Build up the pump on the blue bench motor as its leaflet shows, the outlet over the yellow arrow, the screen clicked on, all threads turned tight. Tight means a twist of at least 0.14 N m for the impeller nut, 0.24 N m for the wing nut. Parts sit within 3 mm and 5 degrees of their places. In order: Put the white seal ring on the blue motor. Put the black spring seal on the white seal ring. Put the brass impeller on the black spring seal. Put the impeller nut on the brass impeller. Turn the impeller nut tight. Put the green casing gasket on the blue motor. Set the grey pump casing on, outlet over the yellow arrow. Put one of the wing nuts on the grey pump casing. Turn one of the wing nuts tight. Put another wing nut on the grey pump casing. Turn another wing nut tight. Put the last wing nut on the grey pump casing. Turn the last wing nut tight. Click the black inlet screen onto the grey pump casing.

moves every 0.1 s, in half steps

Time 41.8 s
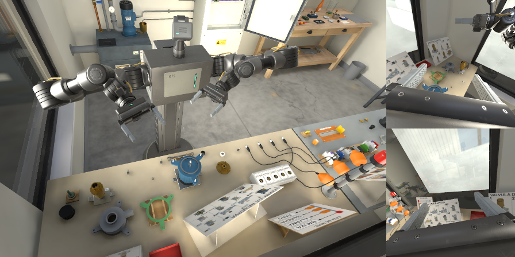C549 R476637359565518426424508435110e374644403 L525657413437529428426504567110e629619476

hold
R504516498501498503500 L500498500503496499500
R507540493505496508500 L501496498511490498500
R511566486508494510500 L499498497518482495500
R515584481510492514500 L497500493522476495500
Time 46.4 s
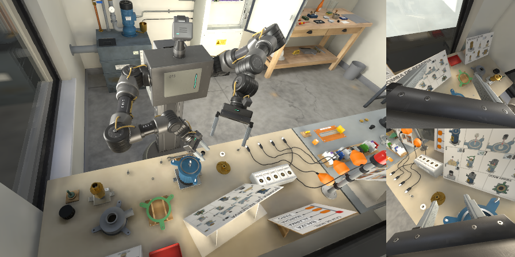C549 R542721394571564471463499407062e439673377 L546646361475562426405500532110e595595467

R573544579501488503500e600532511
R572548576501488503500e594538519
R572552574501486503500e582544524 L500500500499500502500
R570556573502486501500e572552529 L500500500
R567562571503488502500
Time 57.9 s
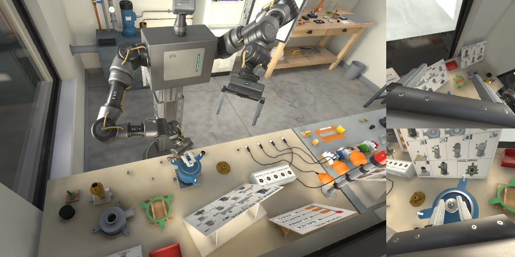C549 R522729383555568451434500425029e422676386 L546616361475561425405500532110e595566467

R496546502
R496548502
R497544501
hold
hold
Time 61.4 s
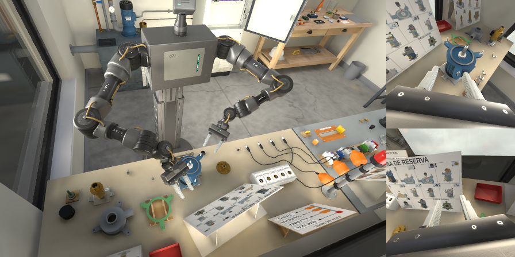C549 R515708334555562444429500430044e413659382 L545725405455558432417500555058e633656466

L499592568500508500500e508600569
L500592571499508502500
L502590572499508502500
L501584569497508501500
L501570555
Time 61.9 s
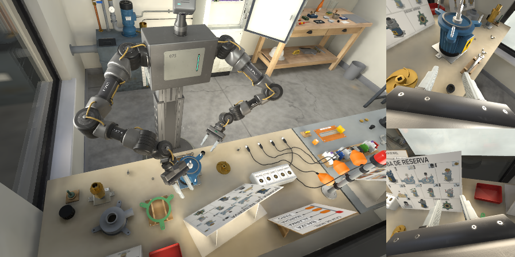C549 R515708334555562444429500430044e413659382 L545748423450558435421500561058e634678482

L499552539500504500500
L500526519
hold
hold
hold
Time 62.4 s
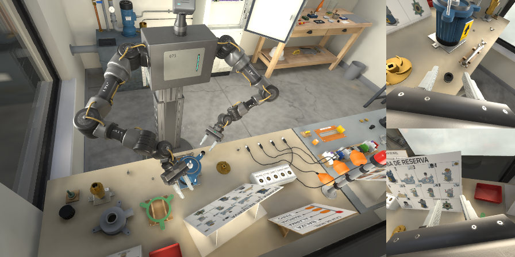C549 R515708334555562444429500430044e413659382 L545756428449558436422500562058e633683487

L491522492500500500490
L485544483499500502486
L485552483
L490544489
L496534495
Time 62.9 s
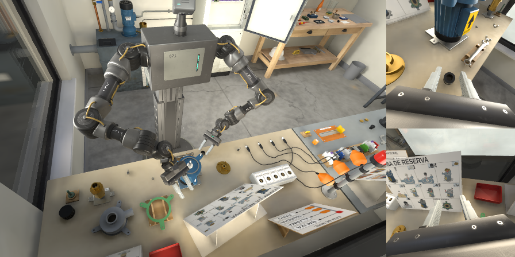C549 R515708334555562444429500430044e413659382 L542765425449557436422500563044e628689484

L497524501
hold
L500504500
hold
L500500500500500500460
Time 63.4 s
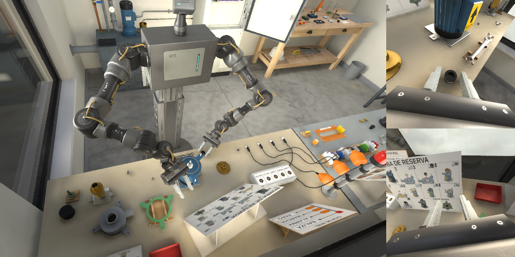C549 R515708334555562444429500430044e413659382 L542768425449557436422500562044e627691484

L501498503500500500460
L501500503500500500460
L500500500
hold
hold
L500500500
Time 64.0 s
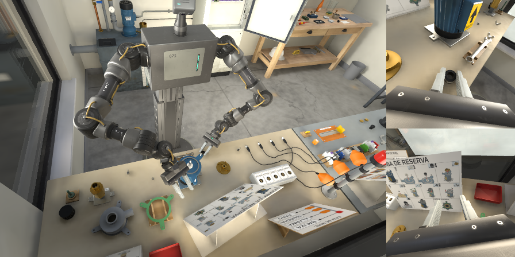C549 R515708334555562444429500430044e413659382 L542768425449557436422500562025e627691484

hold
hold
L498474496
L493444489500498500500
L489418476500494500500
L483404470500492500500
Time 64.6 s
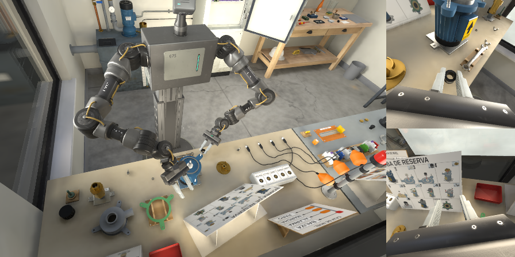C549 R515708334555562444429500430044e413659382 L541758423450557435421500561025e629687483

L482400465500492500500e510454461
L480400461500492500500
L477402457500492500500
L473404452500492500500
L472408447500492500500e483432423
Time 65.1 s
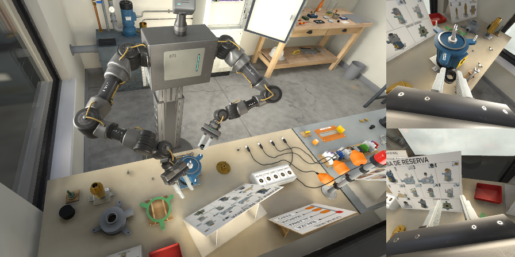C549 R515708334555562444429500430044e413659382 L535732412455557431416500555025e630674471

L468414442500492500500e472422414
L463426434500492500500e459416408
L457442426500492500500
L454472416500492500500
L453496413500492500500
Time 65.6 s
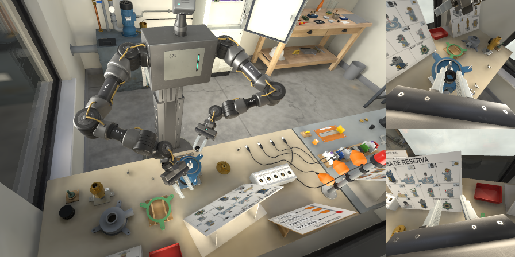C549 R515708334555562444429500430044e413659382 L525716394460557428413500549025e618656449

L461510428500492500500
L471512449500494500500
L486508474
L497502493
hold
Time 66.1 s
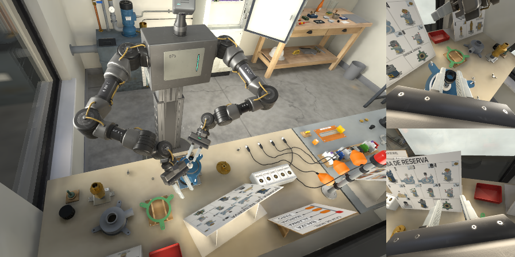C549 R515708334555562444429500430044e413659382 L519718382463557427411500545025e608657441

hold
L501508503
L501520503
L501532503
L502540501e493524503
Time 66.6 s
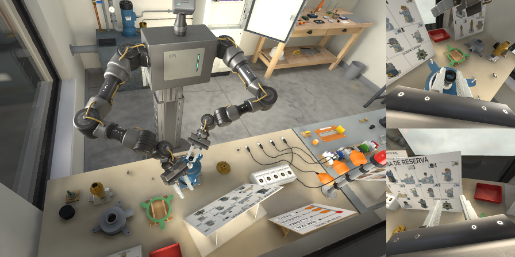C549 R515708334555562444429500430044e413659382 L519721383463557427411500545025e608660442

L500548500e491530504
L500550500
L499542502
L502528501
L502512501
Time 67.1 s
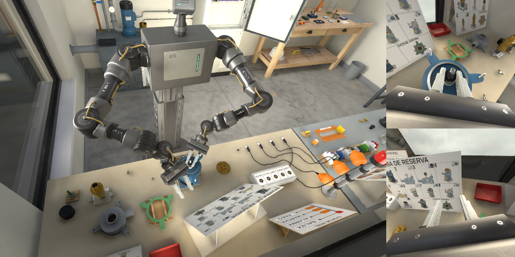C549 R515708334555562444429500430044e413659382 L519732383463557427411500545025e606667444

hold
hold
L502500501501500498515
hold
hold
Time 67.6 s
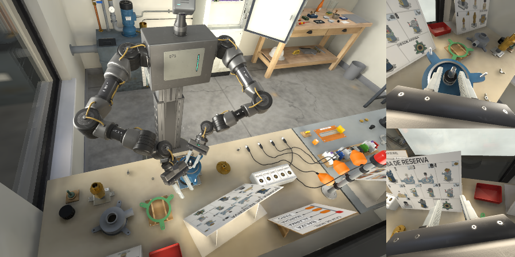C549 R515708334555562444429500430044e413659382 L519733383463557427411500545040e606667444

hold
hold
hold
L501478506
L504456509
L505446510
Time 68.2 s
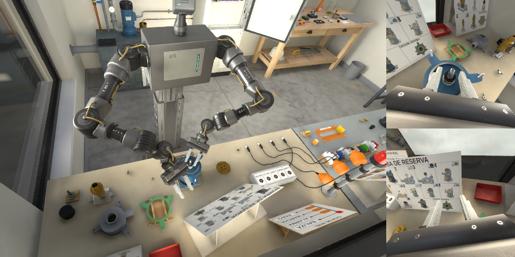C549 R515708334555562444429500430044e413659382 L519728384463557427411500545040e608664443

L509448513
L524452515500498500500
L545460519500498500506
L576476526500496500500e560474543
L598498536500494500510e579488566
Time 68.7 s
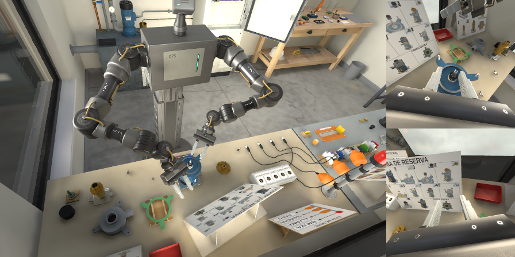C549 R515708334555562444429500430044e413659382 L529718388464557426410501544046e617656448

L607518540500494500500e581510585
L606538538500494500504e574524592
L601552535500494500500
L595562534500494500500
L587572531500496500500
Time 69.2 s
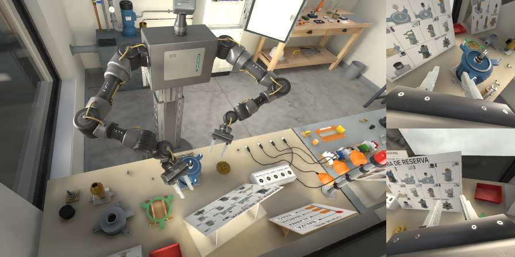C549 R515708334555562444429500430044e413659382 L556727398469557424408500539054e635661471

L581580530500494500500
L576586526500494500500e512540555
L568586524500494500500e505536541
L552574519e499532528
L535556512500496500500e495528518
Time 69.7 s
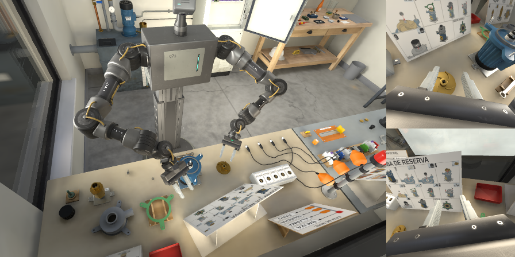C549 R515708334555562444429500430044e413659382 L574749404472558423406500535054e638671484

L517530506e496516510
Le499504502
hold
hold
L495522490500500500490
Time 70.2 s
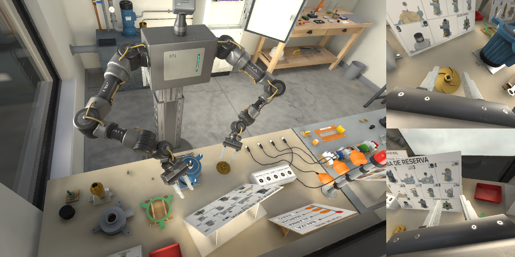C549 R515708334555562444429500430044e413659382 L576753405473558423406500534054e638673485

L491544480499500502486
L488552481
L493544489
L496532495
L500522500
